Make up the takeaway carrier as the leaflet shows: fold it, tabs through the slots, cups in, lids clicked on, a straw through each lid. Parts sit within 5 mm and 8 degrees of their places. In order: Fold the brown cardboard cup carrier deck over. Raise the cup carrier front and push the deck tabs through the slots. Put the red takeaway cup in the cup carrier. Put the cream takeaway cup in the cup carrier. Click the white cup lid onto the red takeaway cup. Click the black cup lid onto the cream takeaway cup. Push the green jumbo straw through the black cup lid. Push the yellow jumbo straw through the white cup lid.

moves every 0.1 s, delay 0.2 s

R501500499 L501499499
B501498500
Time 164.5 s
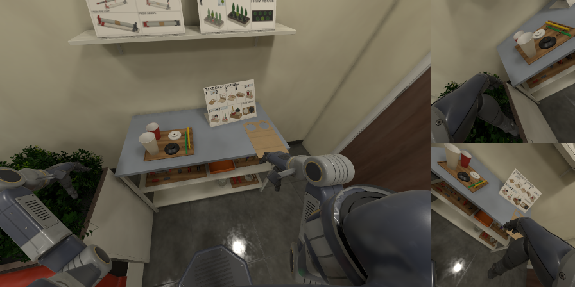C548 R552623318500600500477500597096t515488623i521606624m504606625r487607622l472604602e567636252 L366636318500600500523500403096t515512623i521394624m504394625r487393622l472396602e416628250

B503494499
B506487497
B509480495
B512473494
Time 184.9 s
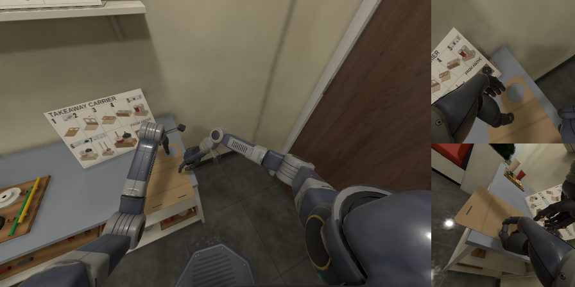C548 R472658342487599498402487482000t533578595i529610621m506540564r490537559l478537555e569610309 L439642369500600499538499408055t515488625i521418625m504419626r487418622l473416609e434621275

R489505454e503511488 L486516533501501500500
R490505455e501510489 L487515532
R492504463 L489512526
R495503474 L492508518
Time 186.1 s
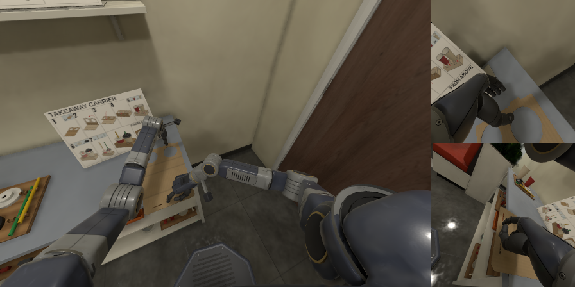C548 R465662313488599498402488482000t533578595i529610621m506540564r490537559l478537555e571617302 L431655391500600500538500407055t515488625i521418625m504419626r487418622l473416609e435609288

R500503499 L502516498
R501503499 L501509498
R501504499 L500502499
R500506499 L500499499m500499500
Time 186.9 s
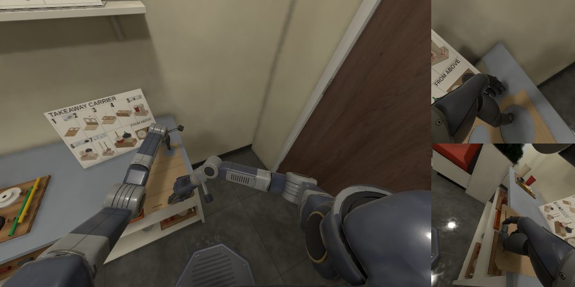C549 R465667313488599498402488482000t533578595i529610621m506540564r490537559l478537555e570618300 L432664392500600500538500407055t515489625i521418625m504419625r487418622l473416609e436609288

R500502499
Ri500499501
L500499499
hold
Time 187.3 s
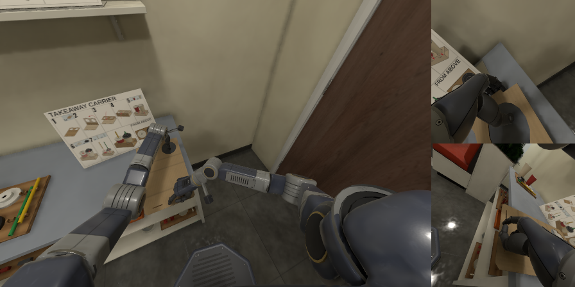C549 R465668313488599498402488482000t533578595i529610621m506540564r490537559l478537555e570619300 L432663391500600500538500407055t515488625i521418625m504418625r487418622l473416609e436609288

hold
Ri499500500 L500499499
L500498499t500492500i500508500m500508500r500509500l500509500
L500497499t500488500i500512500m500512500r500512500l500513500
Lt500489500i500512500m500512500r500512499l500512500
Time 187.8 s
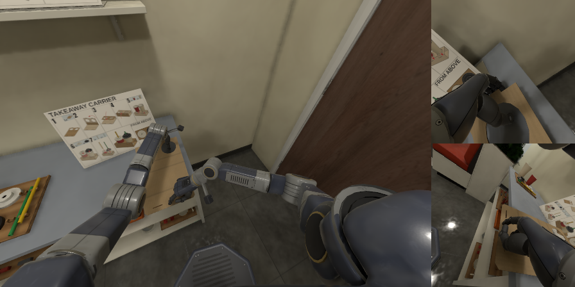C549 R465668313488599498402488482000t533578595i529610622m506540564r490537559l478537555e570619300 L432663391500600500538500407055t515488625i521418625m504418625r487418622l473417609e436609288

L500498499t500489500i500512500m500512500r500513499l500512500
Lt500489500i500511500m500511500r500506500l500505500
Ri500500499 Lt500497499i500502500m500501500r500505500l500504500
Lt500492498i500504499m500502499r500504500l500503500
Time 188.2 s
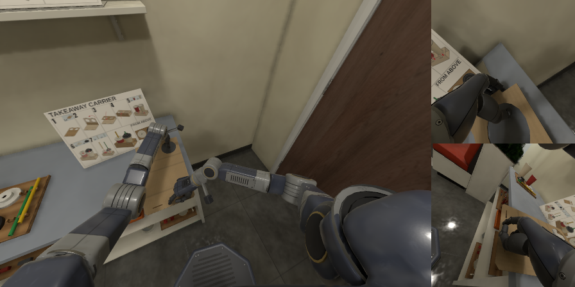C549 R465668313488599498402488482000t533578595i528610622m506540564r490537559l478537555e570619300 L431663392499600500538500407024t515473625i521435625m504434626r487435621l472434609e436609288

Lt500499500i500501500m500501500
Ri500499500 Lt500495499i500504499m500504499l500502500
Ri500498501 Lt501493498i500504499m500503499
L500498498t500501500i500499500m500499500
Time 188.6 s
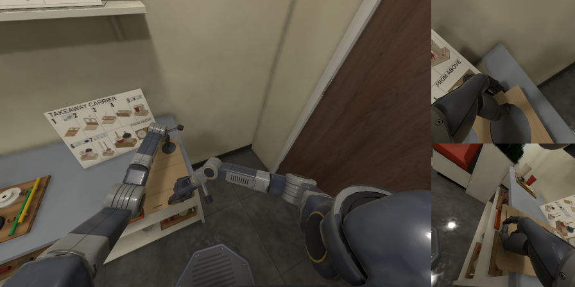C549 R465668313488599498402488482000t533578595i529610621m506540564r490537559l478537555e570619300 L432663392500600500538500407014t515467624i521439625m504438625r487440622l472437609e436609288

Lt500499500i499500500m500500501
Ri500499501 Lt499503502i500499501m500501501
Lt500499500m500501500
R500497499i500500501 Lt500501501m500501500
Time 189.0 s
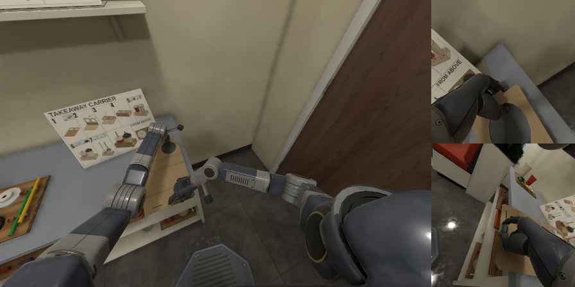C549 R465668313488599498402488482000t533578595i529609621m506540564r490537559l478537555e570619300 L432662391500600500538500407010t515465623i521440625m504439625r487440621l472438609e436609288

R500490499
R502484503
R504479511i500500499e502489511
R507481523e502486514 L501499498
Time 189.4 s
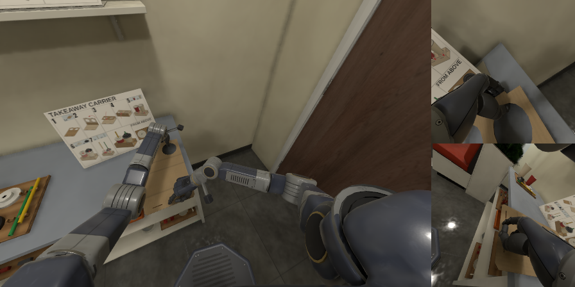C549 R465665313488599498402488482000t533578595i529610622m506540564r490537559l478537555e571618301 L431663391500600500538500407011t515466625i521440625m504440625r487440621l472438609e436609288

R510488536
R512494545 L500500498
R513495547 L500500498
R514495547
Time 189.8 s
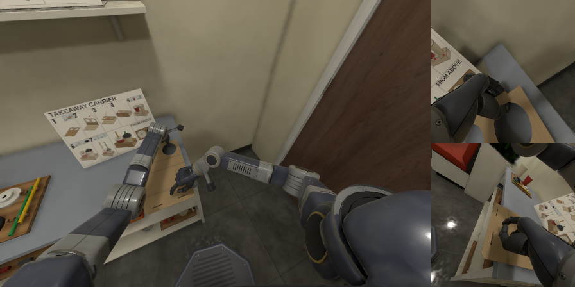C549 R469659326488599498402488482000t533578595i529610621m506540564r490537559l478537555e571612306 L432663391500600500538500407011t515466625i521440625m504440625r487440621l472438609e436610288

R514495546e492486515
R510498544e488486516 L500499498
R505503541e482489514 L500500497
R500509533e478492511
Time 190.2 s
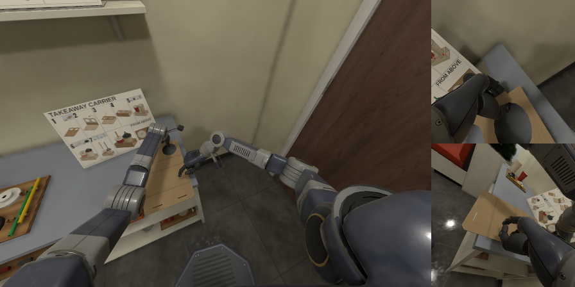C549 R475657346488599498402488482000t533578595i529610621m506540564r490537559l478537555e568607312 L432663391499600500538500407011t515466625i521440625m504440625r487440621l472438609e436610287

R496514523 L500499498
R496517513
R498517505 L501500498
R500515501 L501500497
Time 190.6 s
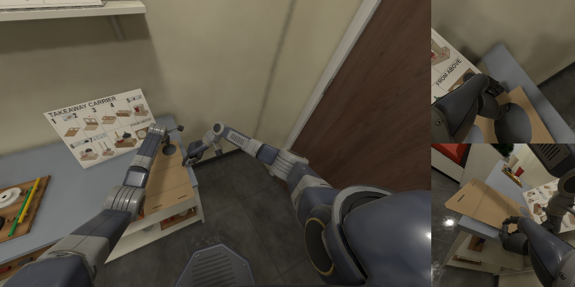C549 R474662359488599497402487482000t533578595i529610621m506540564r490537559l478537555e559605315 L432663390499600500538500407011t515466625i521440625m504440625r487440621l472438609e436610287

R500511500
R500507499
Ri499499501
hold
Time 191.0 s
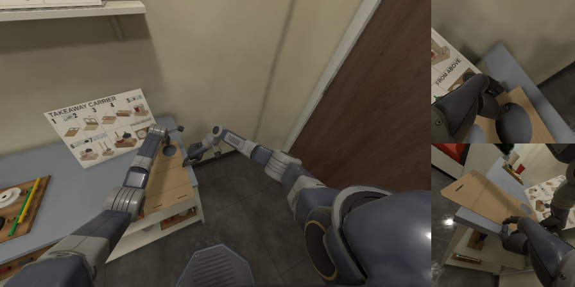C549 R474667361487599498403487482000t533578595i530611620m506540564r490537559l478537555e557607315 L432663390499600500538500407011t515466625i521439626m504440625r487440621l472438609e436611287

Ri499497502 Li500502500
hold
Ri498497502 L500494497
Ri498497501 L501484495500499500500i500502499
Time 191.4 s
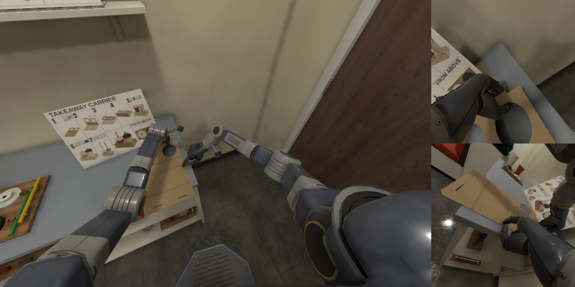C548 R474667361486599497403486482000t533578595i530612621m506540564r490537559l478537555e557607315 L432663390499600500538500407011t515466625i521439626m504440625r487440621l472438609e436611287

Ri498498501 L502474491
L504465488i500503499
Ri498497501 L506463484
Ri498496501 L508464479i499503499
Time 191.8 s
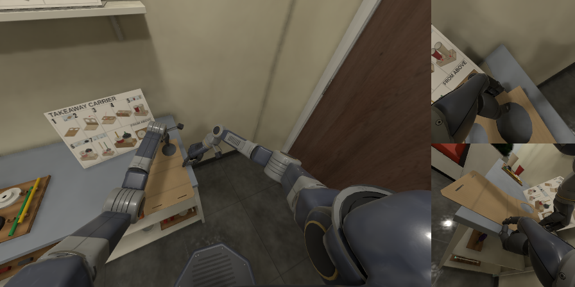C549 R474667361486599497403485482000t533578595i529612621m506540564r490537559l478537555e557607315 L432655388499600500539500408011t515466625i521439626m504440625r487440621l472438609e435613285

Ri498496501 L510467475
L512471472
Ri498496502 L513475469e498509490
L514479466e498510488
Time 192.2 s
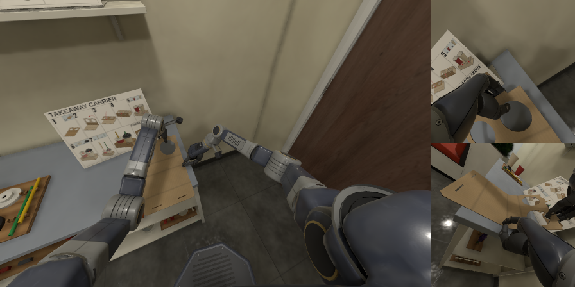C548 R474667361486599497403485482000t533578595i529611621m506540564r490537559l478537555e557607315 L436640379499600501539501408011t515466625i520440625m504440625r487440621l472438609e435617281

Ri498495502 L515484464
L516489463i501500501
L516492462i501499501
Ri498495502 L517496461
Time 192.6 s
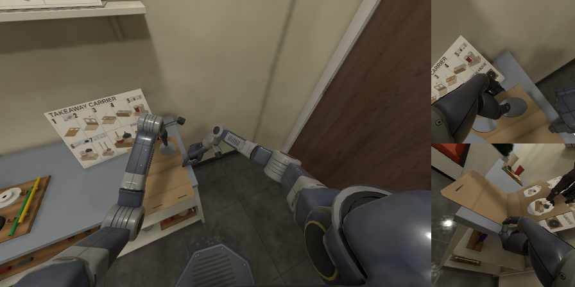C548 R474667361486599497403485482000t533578595i529611621m506540564r490537559l478537555e557607315 L442631364499600501539501408010t515466625i520441625m504440625r487440622l472437609e435622274

L515499466
L511501474
Ri499494502 L507502484
L502501493
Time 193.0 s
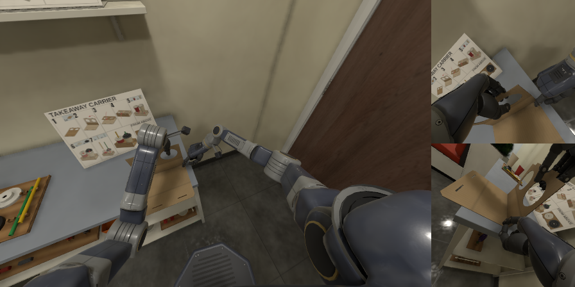C548 R474667361486599497403485482000t533578595i528611621m506540564r490537559l478537555e557607315 L449630349499600501539501408010t515466625i521441626m504440625r487439622l472437609e437628267

L500500498
hold
hold
Ri498494502 L501499498t500508500i500492500m500493500r501494500l500493500
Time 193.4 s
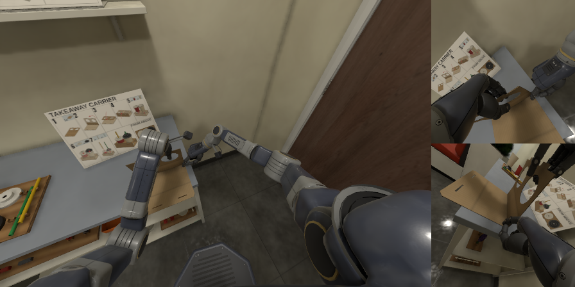C548 R474667361486599497403485482000t533578595i529610621m506540564r490537559l478537555e557607315 L450630346499600500539500408010t515466625i521441626m504440625r487439622l472437609e437628266

L501499496t500516500i500484500m500485500r500485499l501487500
L502498493t500523500i500477500m500479500r501478499l499480501
L503498489t500525500i500475500m500476500r502472498l499477499
L502500480501500500500t500526499i500475499m500477500r502467496l500477495
L499503470t500523498i500478498m500476500r501467495l501482493
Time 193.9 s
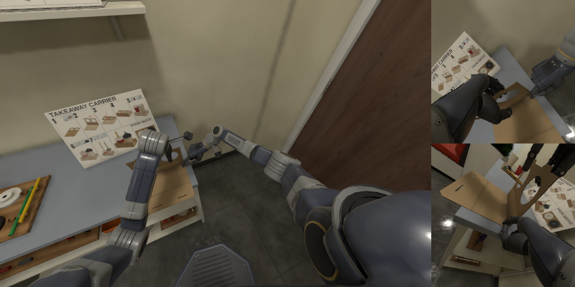C548 R474667361486599497403485482000t533578595i529610621m506540564r490537559l478537555e557607315 L451629344499600500539500408049t515485625i521420626m504421626r488419621l472419610e438629265

Ri498493502 L495505463m500482499r499487500l499489494
L493507460501500501500m500487498r498502503l499494497
Ri498493503 L493513461503500502500m500497500
Ri498493503 L495519464506500502500i499501500m500502500r499504502
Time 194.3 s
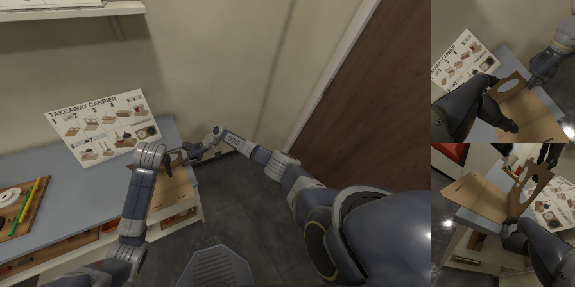C548 R474667361486599497403485482000t533578595i529610621m506540564r490537559l478537555e557607315 L450631331499600501539502408096t515512623i522393624m504393625r489387619l472397603e439635251

L501527469510500504500
L506533475513499506500m500503500
L506537482514499507500i499502501m500503501
L504538489514500507500
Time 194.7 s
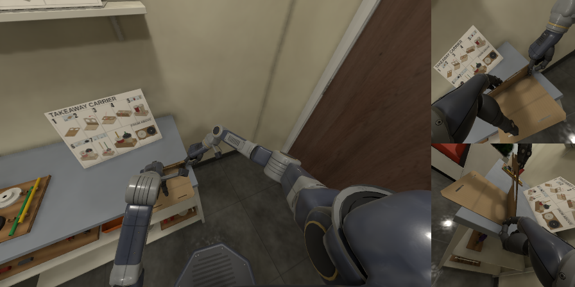C548 R473667361485599497403485482000t533578595i529610621m506540564r490537559l478537555e557607315 L449640317494599514538515409096t515512623i521393623m504392625r487393622l471395602e447637219

R500502500 L502534495512500505500i500503501m499503501
R500499500 L501526499509500503500m499503500
R501496500i499493502 L500515500
R503494498
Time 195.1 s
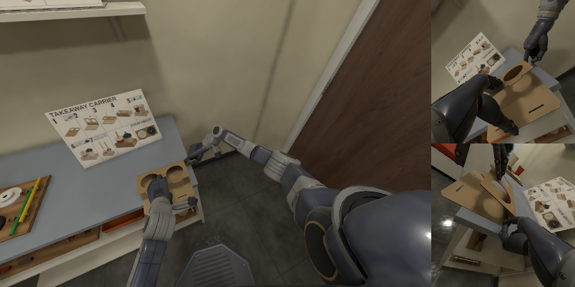C548 R473667361486599497403486482000t533578595i528609622m506540564r490537559l478537555e556607316 L450654314486594532536535414096t515512623i521395624m504394625r487393622l471395602e452630198

R505495492i500496501 L500501499500500500500i500499500
R506496486i501502500 Lm499500501
R507499481i501506498e516504494
R507501480
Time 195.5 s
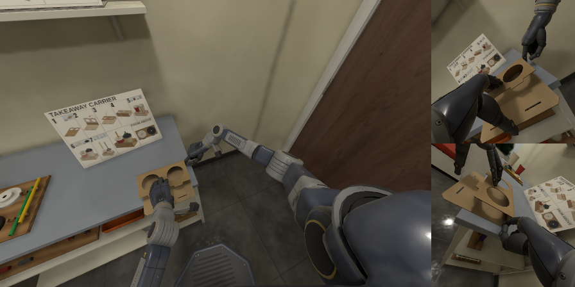C548 R475665359488599498402488482000t533578595i528603623m506540564r490537559l478537555e561607314 L450657314485593534536537415096t515512623i521395624m504395625r487393622l471395602e452630196

R504505485
R500508492i501502499
R499510497 Lm501500500
R500512498
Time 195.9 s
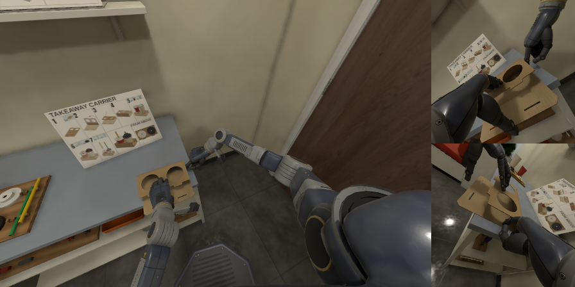C548 R477667352488599498402487482000t533578595i528609621m506540564r490537559l478537555e565610311 L450657314485593534536537415096t515512623i521395624m503394626r487393622l471395602e452630197

hold
R499510497i500499501 Lm501500500
hold
R498508497501499496500
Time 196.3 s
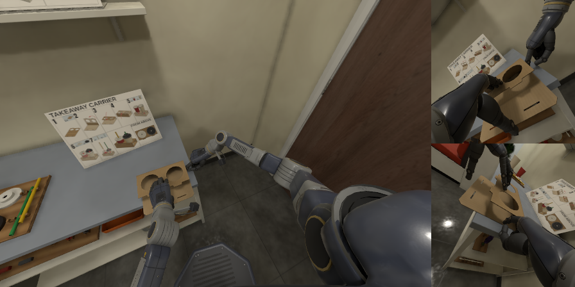C548 R477668353485599497403485483000t533578595i529613620m506540564r490537559l478537555e564611310 L449657314485593534536538415096t515512623i521395624m503394625r487393622l471395602e452630197

hold
Ri500494503 Lm501501500
Ri500493503
hold
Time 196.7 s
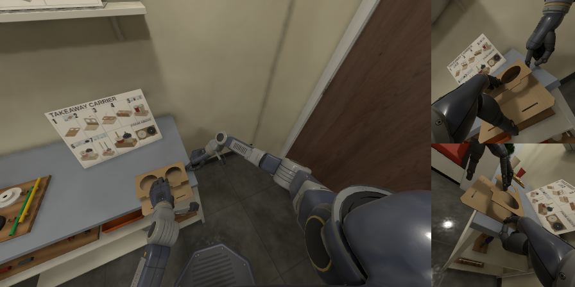C548 R477669352485599497403484482000t533578595i529616619m506540564r490537559l478537555e565611310 L450657314485593534536537415096t515512623i521394624m504393625r487393622l471395602e452630197

Ri501491504
Ri501491504 L497503498504500502500
Ri501490504 L494508496510499504500
R500507498i500489504 L494512495513499505500
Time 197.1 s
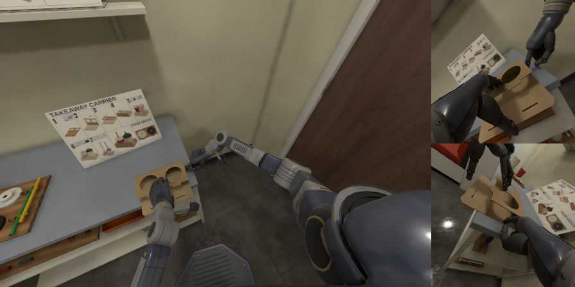C548 R477668352485599497403484482000t533578595i529616619m506540564r490537559l478537555e565611310 L449657314484592537536540416096t515512623i521394624m505394625r487393622l471395602e452629196

Ri500488505 L498512497513500506500m499501500
Ri500487505 L501511497511500505500e506494491
Ri500486505 L503509495508500503500e501496493
L501503496509500503500e493499496
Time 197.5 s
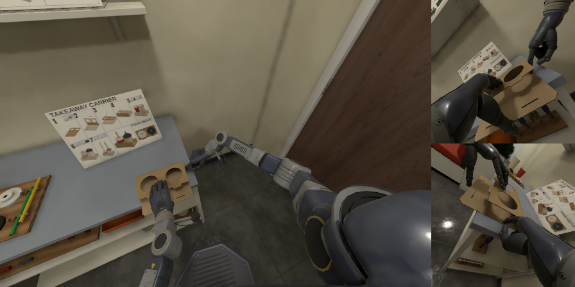C548 R477668353484599497403484482000t533578595i529614620m506540564r490537559l478537555e564611310 L448661314477582552532557425096t515512623i521394624m504394625r487393622l471395602e456625190

Ri499486505 L498496502511500505500
Ri499485505 L497490506508500504500
Ri499484505 L498485506502500500500
L497483505497500498500
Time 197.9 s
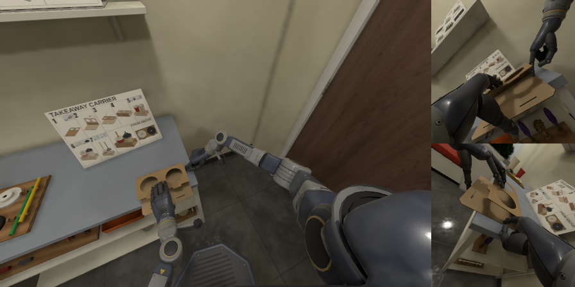C548 R476668353484599497403484482000t533578595i529613620m506540564r490537559l478537555e565611311 L448660314472573563528568433096t515513623i521394624m504394625r487393622l471395602e452625189

Ri499483505 L497483506496500498500
L497483508497500499500t500497501
Ri500483505 L496484509t500495502m500500501
Ri500482505 L497489507499500499500e508502506
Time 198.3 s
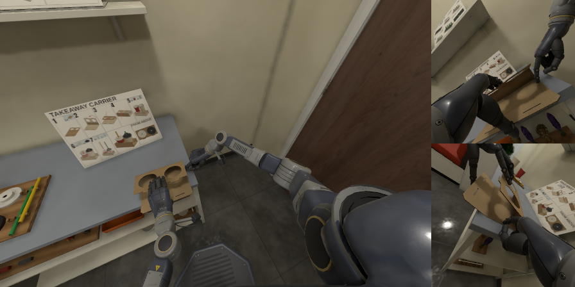C548 R476668352484599497403484483000t533578595i529612620m506540564r490537559l478537555e564611311 L447653317474576559530564430096t515516622i521394624m504394625r487393622l471395602e457626190

Lt501493502m499500500
L499498501500500500500t502493503m500500499
Ri499482505
Lt502493503
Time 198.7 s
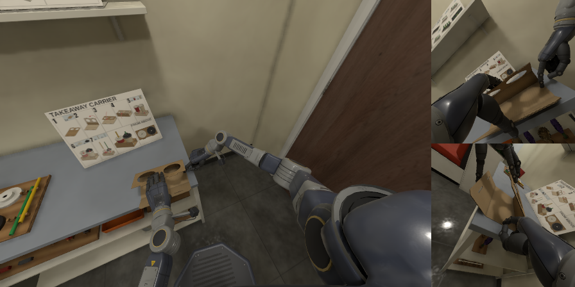C548 R476668353484599497403484483000t533578595i529611621m506540564r490537559l478537555e565611311 L446650318475577558530563429096t514515622i521394624m504393625r487393622l471395602e459626192

L500501501t502493502i500501500m500502500r500501500l500501500
Ri499482505 L500502501501501500500t501497501i500509501m500510500r500509500l501507504
L499503502501502500500t501497501i500514501m500513500r500512500l501508504
Ri500482505 L498504503498502499500t501498501i500514500m500513500r500512500
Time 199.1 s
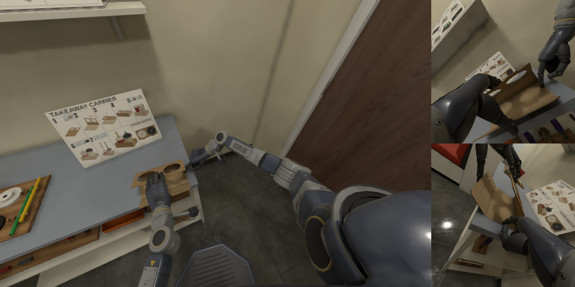C548 R476668353484599497403484483000t533578595i529611621m506540564r490537559l478537555e565611311 L446650319475577559530564429096t514513623i521398625m504397625r487396622l472398603e459626192

Ri500481505 L498504504494501498500t501495502i501500500r500507500l500506503
L497502506491500496500t501487504i500498501m500499501
L496500507487500495500t501480505i500503502
L497499508485500494500t502478504i500509501m500500501
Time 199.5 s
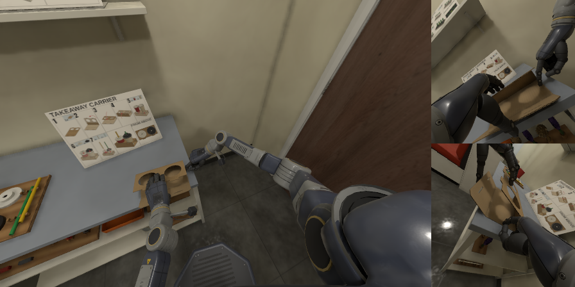C548 R476668353484599497403484483000t533578595i528610621m506540564r490537559l478537555e564611311 L445651320478582553531557424091t514512623i521405626m504408625r487408622l472406607e459628194

L498500508486500494500t502484503m500502500
L498500508487500495500i500507500m500503500r500501500l500501500
L498500507488500495500t501493500i500506499m500504499r500503500l500503501
Ri500483504 L498500506490500496500t501493500r500503500
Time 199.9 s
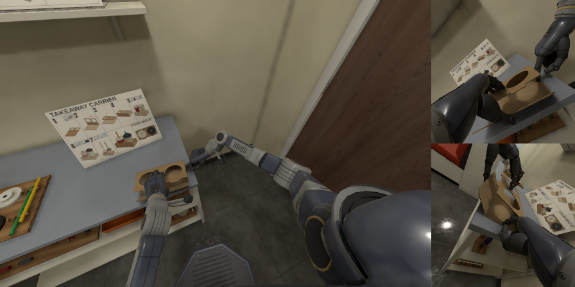C548 R476667353484599497403483483000t533578595i528609622m506540564r490537559l478537555e565611311 L444651322485593535534538414069t514495627i521414627m504408626r487409622l473408608e453634206

L498500505493500497500t501490499m500504499r500504500l500503501
L499499503t501490499i500502500m500505500r500506500l500505501
Lt501491498i500503500m500505500r500506500l500505500
Ri500484504 L500500500499500500500t501491498i500505499m500506500r500506500l500506500
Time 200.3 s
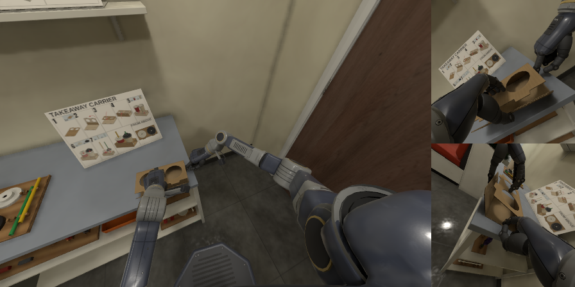C548 R476667353484599497403483483000t533578595i529609622m506540564r490537559l478537555e565611310 L444651324490596525536527411056t514487626i521419626m504413625r488414622l473412609e450636214

Lt501491498i500507499m500507500r500508500l500507500
Li500508499m500509499r500510500l500510500
Lt501496499i500507500m500507500r500509500l500509500
Lt500498499i500504500r500506500
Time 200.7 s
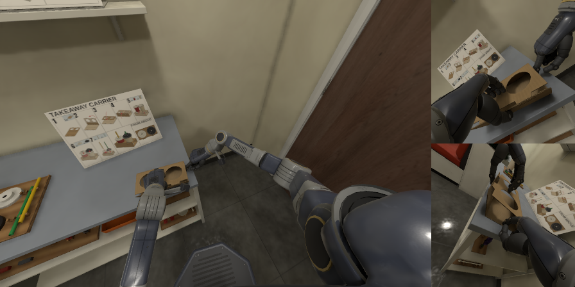C548 R476667353484599497403483483000t533578595i529609622m506540564r490537559l478537555e565611310 L444651324490596525536527410046t515483625i521424625m504421625r488424622l473422609e450636214

Ri501485504 Lt500498499i500502500m500502500
Lt500498500m500501500
Lt500499500i500499500
hold
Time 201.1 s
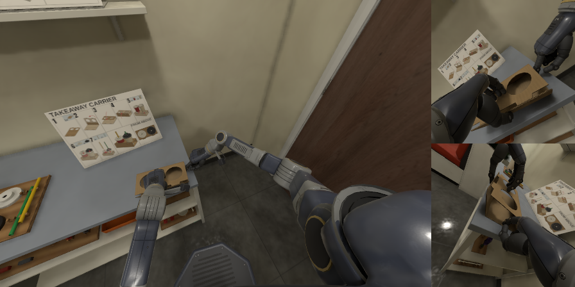C548 R476667353484599497403483483000t533578595i529609622m506540564r490537559l478537555e565611310 L444651324490596525536527410045t515486624i521427625m504425625r488430622l473427609e450636214

Lt500499500
Ri500485504
Lt500499500
Lt500499500
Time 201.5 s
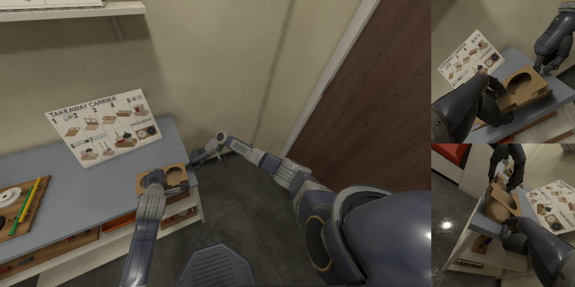C548 R476667353484599497403483483000t533578595i529609622m506540564r490537559l478537555e565611310 L444651324490596524536527410047t515487624i521426625m504425625r488430622l473427609e450636214

Lm500500501
Ri500486504 L499500502501500500500i500498500m500499500r500497500l500497500
L498499505502500500500t500498500i500496500m500497500r500493500l500493500
L497499507502500501500t501497500i500496500m500496500r500491500l500492500
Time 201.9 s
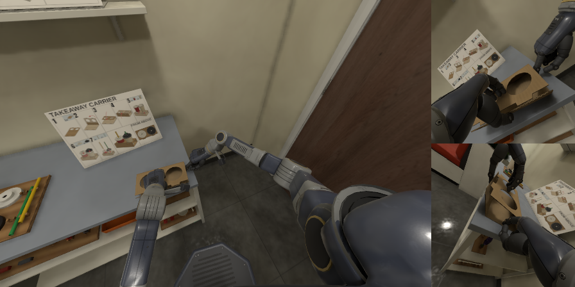C548 R476667353484599497403483483000t533578595i529609622m506540564r490537559l478537555e565611310 L444651324490596525536527411048t514489624i521425625m504425625r488429622l473427609e450636214

L497500507t501496500
L498501505t501495500
L498501504t501494500m500498501
hold
